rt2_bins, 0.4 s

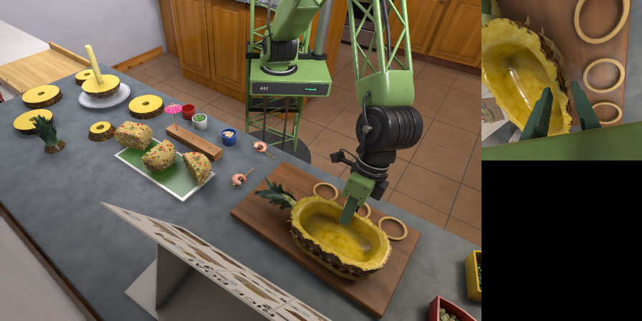R 937 124 59, 17 -13 -98, -78 58 -21, 34. Base. Camera 1373 -102 650, -73 -4 -69, -5 100 -1

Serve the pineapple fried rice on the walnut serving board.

0 126 129 136 128 128 128 157 128 128 128
